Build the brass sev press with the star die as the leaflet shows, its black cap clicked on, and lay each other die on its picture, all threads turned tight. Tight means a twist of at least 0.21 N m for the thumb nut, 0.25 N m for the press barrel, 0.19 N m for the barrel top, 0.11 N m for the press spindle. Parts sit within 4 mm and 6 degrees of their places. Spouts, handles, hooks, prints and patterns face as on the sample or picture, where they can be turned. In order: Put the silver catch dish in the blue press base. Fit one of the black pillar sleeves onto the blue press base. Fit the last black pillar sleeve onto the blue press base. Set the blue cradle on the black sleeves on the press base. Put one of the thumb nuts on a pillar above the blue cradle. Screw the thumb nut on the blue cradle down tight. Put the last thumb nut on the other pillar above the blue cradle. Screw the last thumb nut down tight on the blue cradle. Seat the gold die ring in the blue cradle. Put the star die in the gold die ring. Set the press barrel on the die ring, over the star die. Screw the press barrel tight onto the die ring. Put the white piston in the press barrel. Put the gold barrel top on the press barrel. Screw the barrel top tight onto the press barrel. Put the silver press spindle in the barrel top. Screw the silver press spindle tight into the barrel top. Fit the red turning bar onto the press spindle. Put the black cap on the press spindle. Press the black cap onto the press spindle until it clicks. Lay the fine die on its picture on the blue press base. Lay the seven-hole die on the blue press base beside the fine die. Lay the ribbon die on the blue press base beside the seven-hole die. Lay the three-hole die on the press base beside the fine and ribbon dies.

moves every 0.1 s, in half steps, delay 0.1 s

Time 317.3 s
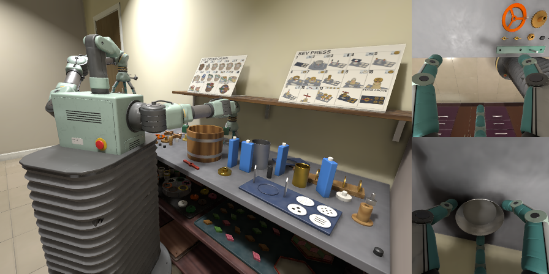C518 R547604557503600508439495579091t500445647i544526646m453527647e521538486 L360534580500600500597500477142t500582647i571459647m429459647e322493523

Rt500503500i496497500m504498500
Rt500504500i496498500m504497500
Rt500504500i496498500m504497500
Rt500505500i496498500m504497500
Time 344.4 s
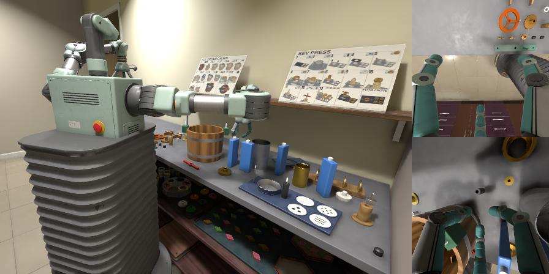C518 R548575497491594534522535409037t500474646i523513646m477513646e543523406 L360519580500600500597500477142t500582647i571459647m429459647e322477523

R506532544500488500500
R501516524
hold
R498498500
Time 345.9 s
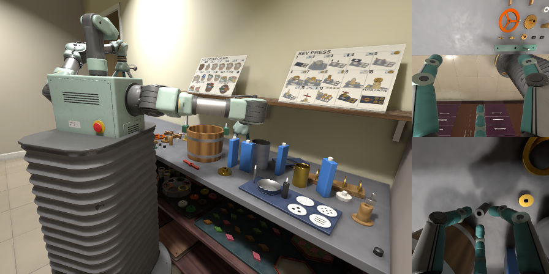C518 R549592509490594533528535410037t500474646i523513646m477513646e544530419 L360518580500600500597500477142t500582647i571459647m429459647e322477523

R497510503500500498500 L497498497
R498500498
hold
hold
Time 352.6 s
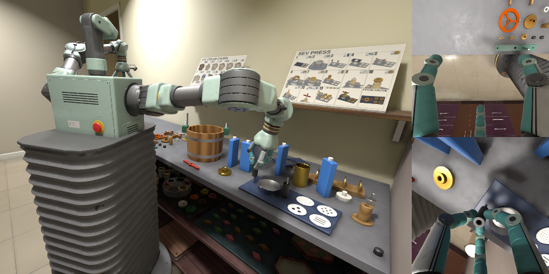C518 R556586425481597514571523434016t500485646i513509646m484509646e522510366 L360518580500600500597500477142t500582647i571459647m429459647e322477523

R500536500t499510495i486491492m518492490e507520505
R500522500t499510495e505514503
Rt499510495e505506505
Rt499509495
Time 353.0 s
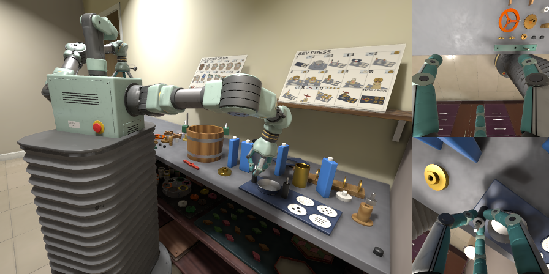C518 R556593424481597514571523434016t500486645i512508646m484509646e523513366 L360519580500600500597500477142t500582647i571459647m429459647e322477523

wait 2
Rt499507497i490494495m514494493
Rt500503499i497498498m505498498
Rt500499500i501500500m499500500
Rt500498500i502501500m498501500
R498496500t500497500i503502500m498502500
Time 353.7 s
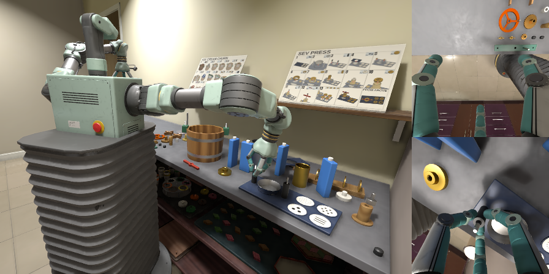C518 R556593425481597513571523434017t500485646i513508646m483509646e523514366 L360519580500600500597500477142t500582647i571459647m429459647e322477523

Rt500496500i504502500m498502500
Rt500493501i507504501m495504500
R498496498t500494501
Rm498501500
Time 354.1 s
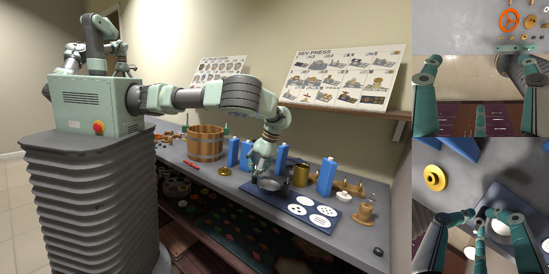C518 R556593425481597514571523434025t500481646i516510646m480511646e523514366 L360519580500600500597500477142t500582647i571459647m429459647e322477523

Rt500498500i502501500m501500500
Rt500498500
Ri501500500
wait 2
R498470498t500491500i508505500m492504500
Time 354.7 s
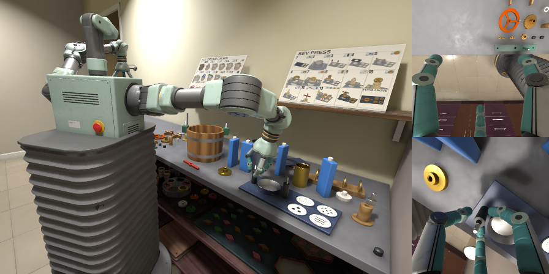C518 R556593425481597514571523434034t500474647i522512646m478513646e523514366 L360519580500600500597500477142t500582647i571459647m429459647e322477523

R498440498t500483500i515509500m485508500
R495408503t500476500i521512500m479512500e491470496
R486394511t500474500i524514500m476514500e492466500
R467390528500500502500t500474500i525514500m476514500e495468503
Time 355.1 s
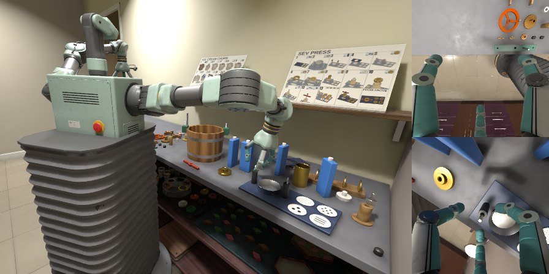C518 R556583425481597514571523434072t500454647i538522647m462522647e521510365 L360518580500600500597500477142t500582647i571459647m429459647e322477523

R449396546499502504500t500475500i525514500m475514500
R430410565t500484500
R419426577499502504500t500489499i509505499
R410442584499502504500
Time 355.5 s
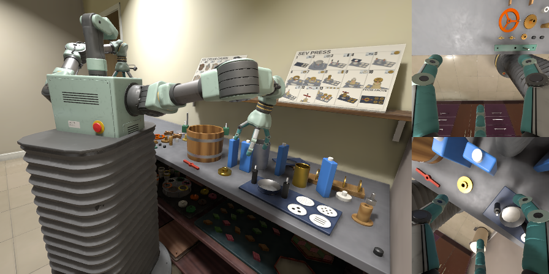C518 R547566434480597513570524433132t500427647i565537647m435537647e521505366 L360519580500600500597500477142t500582647i571459647m429459647e322477523

R407452586499502506500e536514541
R405462589t500501500
R403466591501502504500t500501500
R402472592499502504500
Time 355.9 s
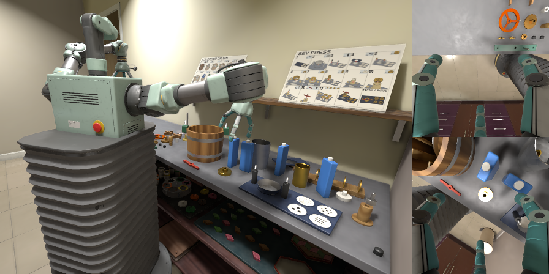C518 R531558449478597513569525432136t500424646i566538647m434538647e526506372 L360519580500600500597500477142t500582647i571459647m429459647e322477523

R402474592499504504500
R402478594
R402480594498502502500
R402484594497502503500
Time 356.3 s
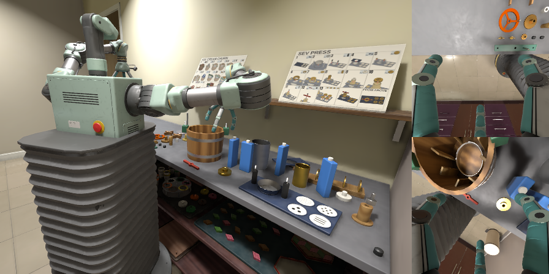C518 R515554466476596512567525431136t500424646i566538647m434538647e536511387 L360519580500600500597500477142t500582647i571459647m429459647e322477523

R402486595e548596698
R402488595496502501500e527586711
R403486597496502499500
R403488597495500497500
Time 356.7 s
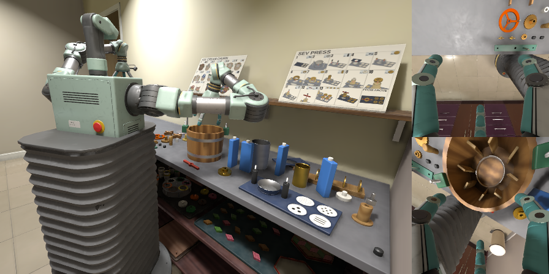C518 R498552483475596510566524429136t500424646i566538647m434538647e544526418 L360518580500600500597500477142t500582647i571459647m429459647e322477523

R403490599495500495500
R406494601494500493500
R408496602496500491500
R412500604495498489500
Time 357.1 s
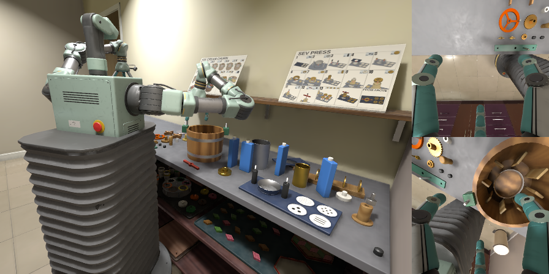C518 R482551500479597506567519428136t500424646i566538647m434538647e540530453 L360519580500600500597500477142t500582647i571459647m429459647e322477523

R415502607495496487500
R420506610495496485500
R424510611496496482500
R432514609498494482500
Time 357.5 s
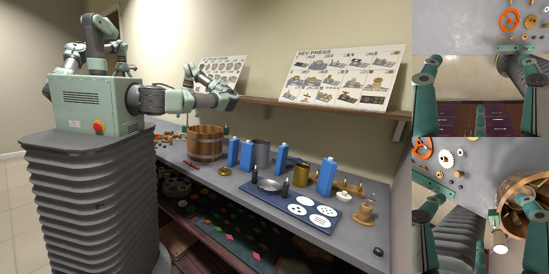C518 R468552519487599502569511429136t500424646i566538647m434538647e527526478 L360519580500600500597500477142t500582647i571459647m429459647e321477523

R438516606498494482500
R449514591498494484500e420462571
R459510573499496486500e434460552
R477504544e457468530
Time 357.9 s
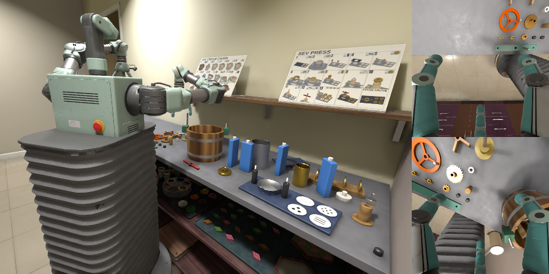C518 R458555537497600499572501431136t500424646i566538647m434538647e512520494 L359519580500600500597500477142t500582647i571459647m429459647e321477523

hold
hold
hold
hold
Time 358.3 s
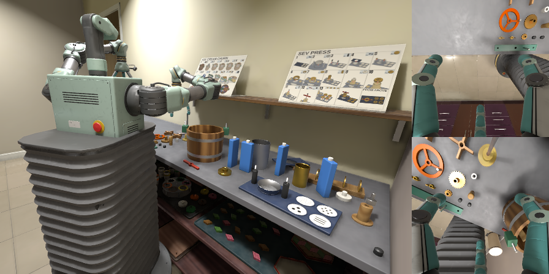C518 R456555542500600499573500432136t500424646i566538647m434538647e507515497 L359519580500600500597500477142t500582647i571459647m429459647e321477523

hold
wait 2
R503500495
hold
hold
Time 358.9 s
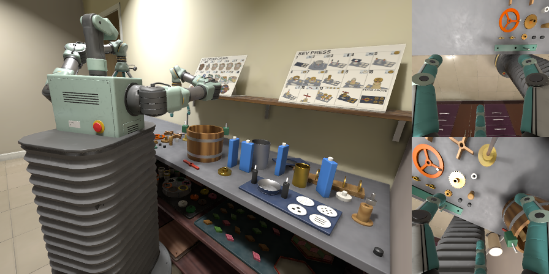C518 R456555541500600500573500432136t500424646i566538647m434538647e508515497 L359519580500600500597500477142t500582647i571459647m429459647e321477523

hold
hold
B498497503
B490490511
B480479522
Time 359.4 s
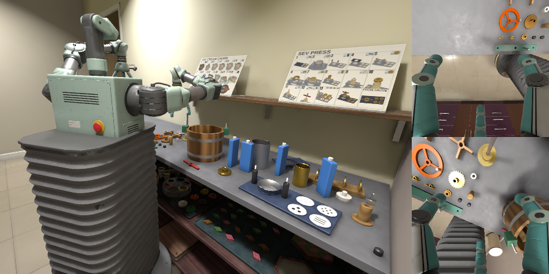C518 R456556541500600500573500432136t500424646i566538647m434538647e508516497 L359519580500600500597500477142t500582647i571459647m429459647e322477522

B470469534
B464460542
B459455548
R502498498 B458453549
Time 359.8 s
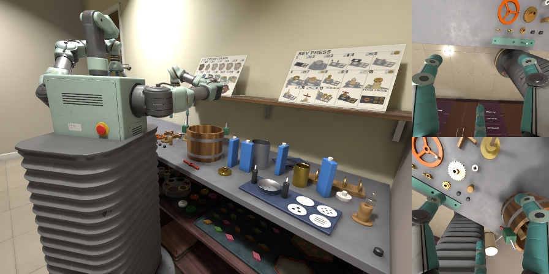C518 R455555533500600500579500438136t500424646i566538647m434538647e511516493 L355518563500600500599500485142t500582647i571459647m429459647e322476502

B459456548
B464461542
B472469534
B481479523
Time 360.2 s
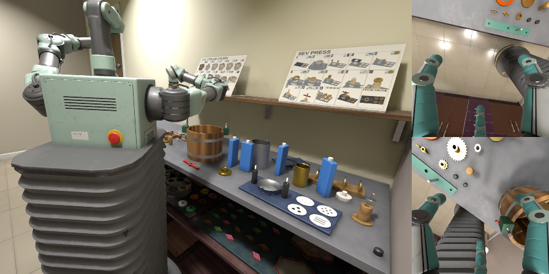C518 R455555519500600500586500449136t500424646i566538647m434538647e514516488 L352518536500600500600500499142t500582647i571459647m429459647e327477472

B491490511
B492495508
B484491515
B470483528
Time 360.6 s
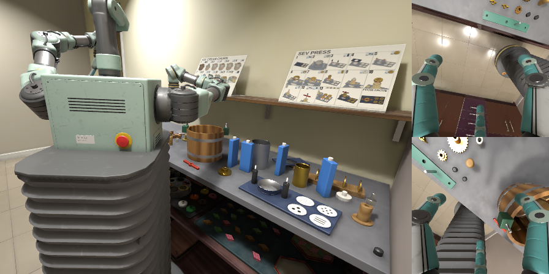C518 R455556516500600499588500453136t500424646i566538647m434538647e516516486 L352519528500600500600500503142t500582647i571459647m429459647e330477462

B458476539
B450470547
B446467550
B446467550
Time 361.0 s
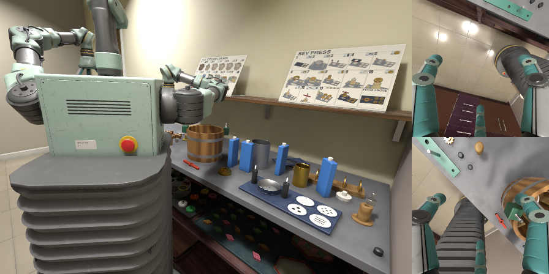C518 R451555502500600500593500462136t500424646i566538647m434538647e516515480 L347518503500600500599500513142t500582647i571459647m429459647e332476435

B451470547
B459475540
B470482530
B482490517
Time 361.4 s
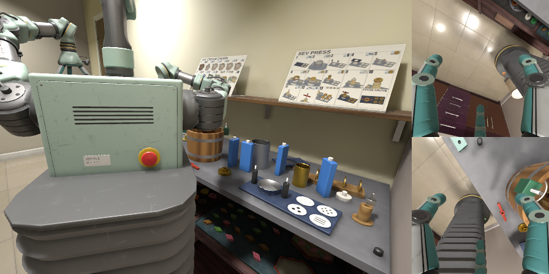C518 R451555486500600500597500474136t500424646i566538647m434538647e516516471 L347518475500600500597500525142t500582647i571459647m429459647e341477404

hold
hold
hold
hold
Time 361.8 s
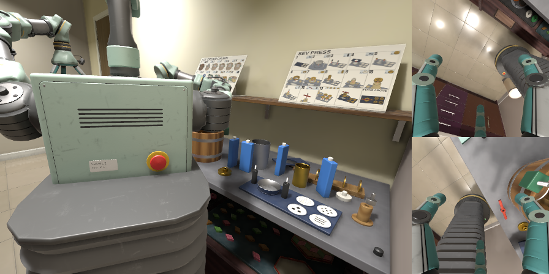C518 R450556481500600500598500478136t500424646i566538647m434538647e516516469 L347519466500600500596500529142t500582647i571459647m429459647e344477397

hold
hold
hold
hold
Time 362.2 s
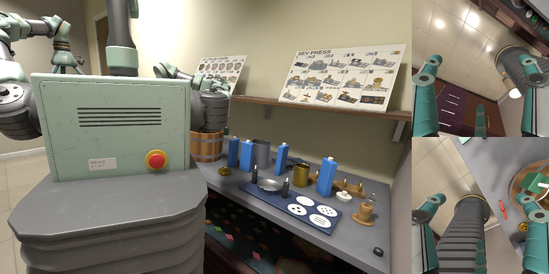C518 R450555481500600500598500478136t500424646i566538647m434538647e516516469 L346518465500600500596500529142t500582647i571459647m429459647e343477396

hold
hold
hold
hold
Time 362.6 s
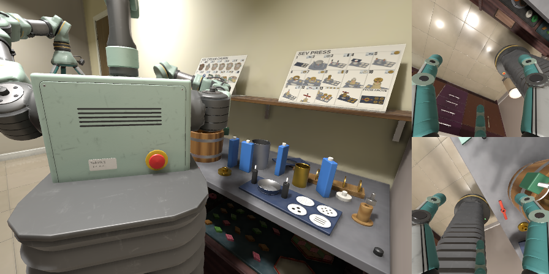C518 R450556481500600499598500478136t500424646i566538647m434538647e516516469 L346519466500600500596500529142t500582647i571459647m429459647e343477397

R503500497 L503500495
R502512498e496516501 L502514498e504518509
R502532500e496534501 L502532498e504536509
R500550498e496552501 L502550500e504554509
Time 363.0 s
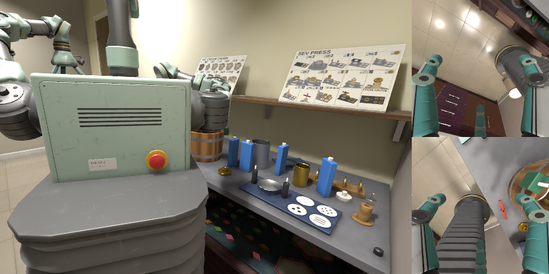C518 R450556481500600500598500478136t500424646i566538647m434538647e517516469 L346519465500600500596500529142t500582647i571459647m429459647e343477397

R502560500e498560500 L502560498e502562508
R502560498e498560500 L502560498e502562508
R502556498e498558500 L503554497e502560508
R502544498e496550501 L503544497e506552509
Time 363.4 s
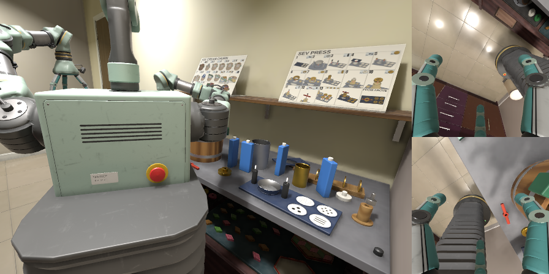C518 R450565481500600499598500478136t500424646i566538647m434538647e517526469 L346528466500600500596500529142t500582647i571459647m429459647e342487397

R502526498e494536499 L503526497e512540510
hold
hold
hold
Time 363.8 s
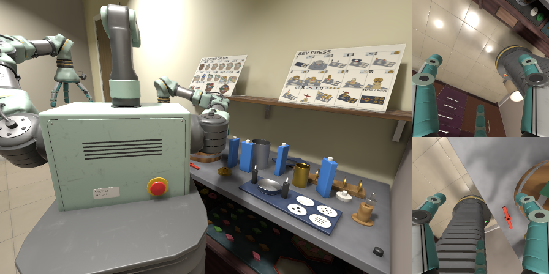C518 R450572481500600499598500478136t500424646i566538647m434538647e516533469 L346536466500600500596500529142t500582647i571459647m429459647e343494397

hold
hold
R505496495 L502500498
R524476480506496499500
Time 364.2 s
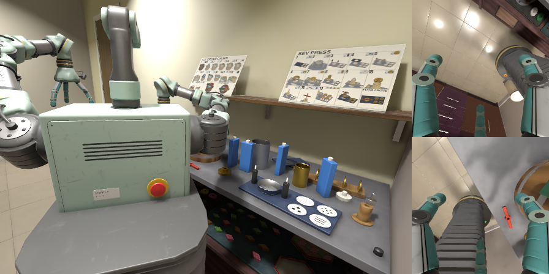C518 R450572481500600500598500478136t500424646i566538647m434538647e516532469 L346535466500600500596500529142t500582647i571459647m429459647e343494397

R551454460512490497500
R581436451520484496500
R605434454523482495500
R620442469525484492500
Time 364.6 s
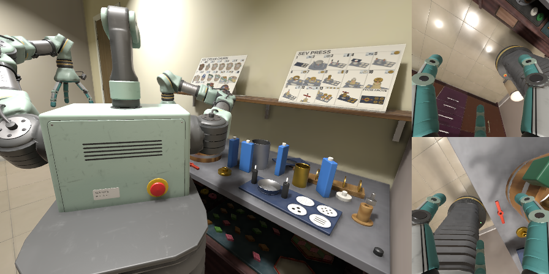C518 R459565476501600507599500484136t500424646i566538647m434538647e523528468 L346535466500600500596500529142t500582647i571459647m429459647e343494397

R631454481525486490500
R636466492522488489500
R637474498522490489500e618484439
R638482502522490487500e616496433
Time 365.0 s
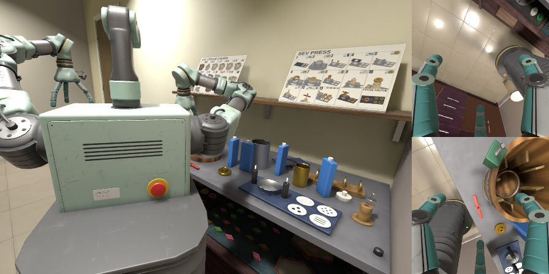C518 R481557473505597522600496492136t500424646i566538647m434538647e543519459 L346535466500600500596500529142t500582647i571459647m429459647e343494397

R639486506522492487500
R639490508522492487500
R638492510522494489500
R638494512522494489500
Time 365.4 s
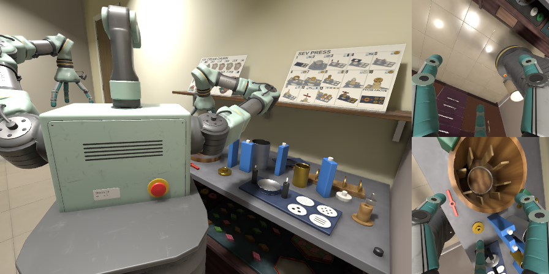C518 R506555475510593536599490497136t500424646i566538647m434538647e564519446 L347535466500600500596500529142t500582647i571459647m429459647e343494397

R638496512522494489500
R638498512522496489500
R638500512522496489500
R638504512524498488500
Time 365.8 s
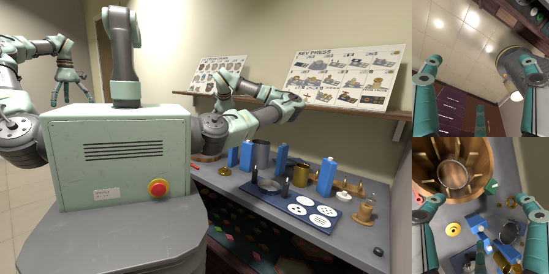C518 R530555478514587548599485498136t500424646i566538647m434538647e581526429 L347535466500600500596500529142t500582647i571459647m429459647e343494397

R638508512524498488500
R638510510526498488500
R637510508526498488500
R637512506526500488500
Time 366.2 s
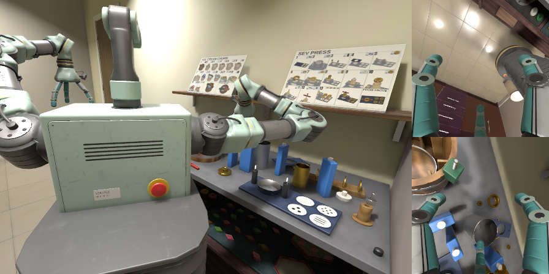C518 R554556480519578560598479497136t500424646i566538647m434538647e592540410 L347535466500600500596500529142t500582647i571459647m429459647e343494397

R637514506526500488500e518576396
R637516508526500490500e509578402
R636516511526498490500e500578416
R636518511525496490500e494574426
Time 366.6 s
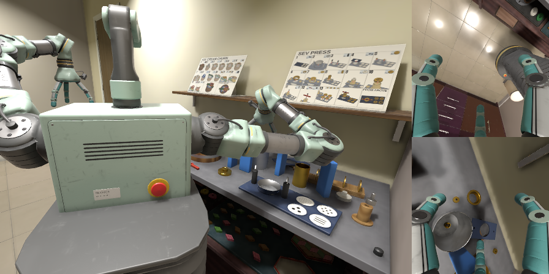C518 R578559482523566571596473494136t500424646i566538647m434538647e596553390 L347535466500600500596500529142t500582647i571459647m429459647e343494397

R635522509520494489500e490566439
R630536506514488489500e489552449
R623554499504484491500e489542461
R605576493492478492500e492526473
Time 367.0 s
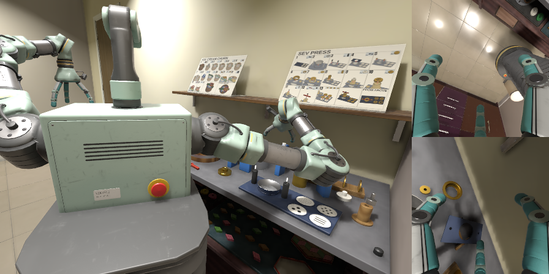C518 R602564485523557579595468496136t500424646i566538647m434538647e595565379 L347535466500600500596500529142t500582647i571459647m429459647e343494397

R585594485480472494500e497510484
R559600479472468496500e501496496
R539594475469468499500e504486501
R523572476473474500500
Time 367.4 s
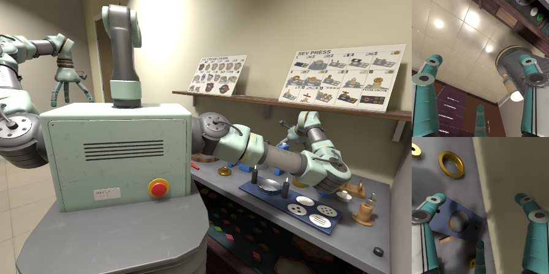C518 R616581482512566574593466516136t500424646i566538647m434538647e594568375 L347535466500600500596500529142t500582647i571459647m429459647e343494397

R512552481480480500500
R505528487487488499500
hold
hold
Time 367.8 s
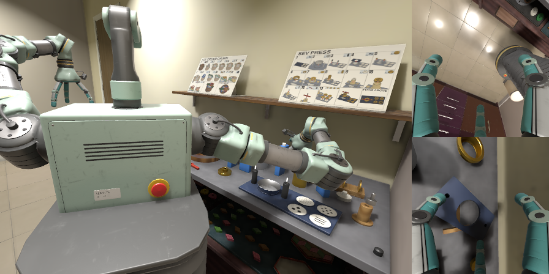C518 R618590479503574567590469530136t500424646i566538647m434538647e595565375 L347535466500600500596500529142t500582647i571459647m429459647e343494397

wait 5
R498496498
R495494497
hold
hold
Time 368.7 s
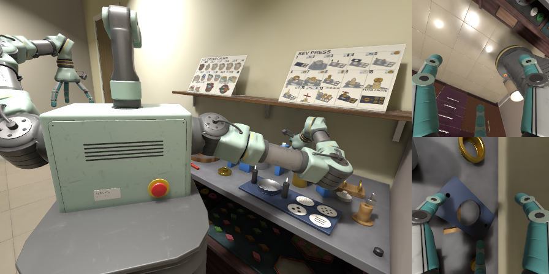C518 R618590479504574567590469530136t500424646i566538647m434538647e595565375 L347535466500600500596500529142t500582647i571459647m429459647e343494397

hold
hold
R493504497492500502500t500498500i501501500m499501500
R485512495482500504500
R478518495475502506500
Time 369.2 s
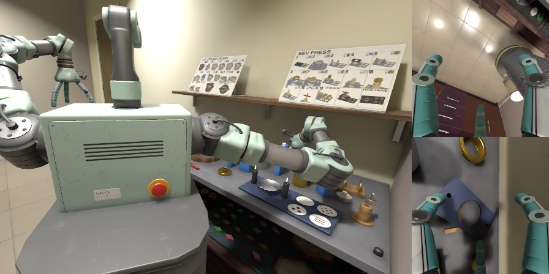C518 R617591479503576565590470531138t500423646i566538647m433538647e595565375 L347535466500600500596500529142t500582647i571459647m429459647e343494397

R476522493469504507500
R478526495468504505500
R481530496468500503500
R485530499469498499500e503468549
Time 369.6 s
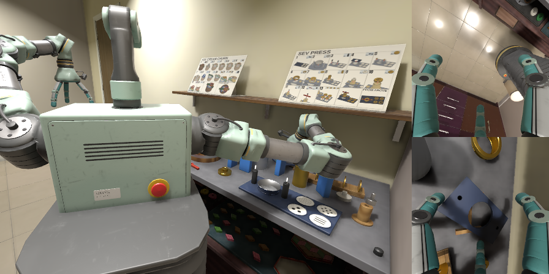C518 R614596478501586551592479534139t500422646i567539647m433539647e596558380 L347535466500600500596500529142t500582647i571459647m429459647e343494397

R490526500469496497500e500472555
R494520501470496496500
R498516502470496496500
R498512502473498498500
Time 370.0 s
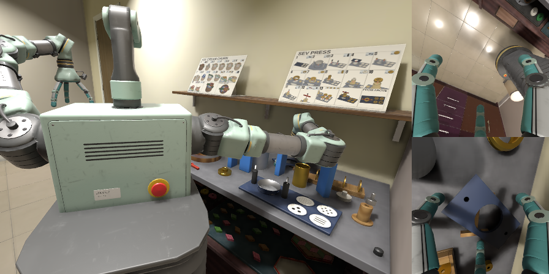C518 R612601478501594534591484539139t500422646i567539647m433539647e597553388 L347535466500600500596500529142t500582647i571459647m429459647e343494397

R498508502473498500500
R498506502474500502500
R498504500474500502500
R498502500474500502500
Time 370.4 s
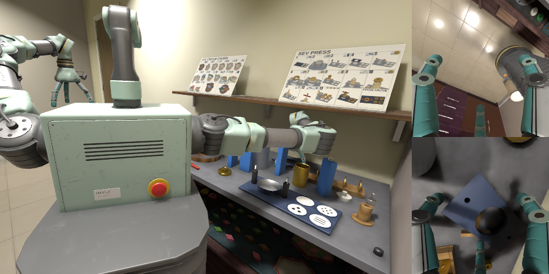C518 R612603478501598518590491542139t500422646i567539647m433539647e596548397 L347535466500600500596500529142t500582647i571459647m429459647e343494397

R500500502476500501500
R500500502478500501500
R500498502482502500500
hold
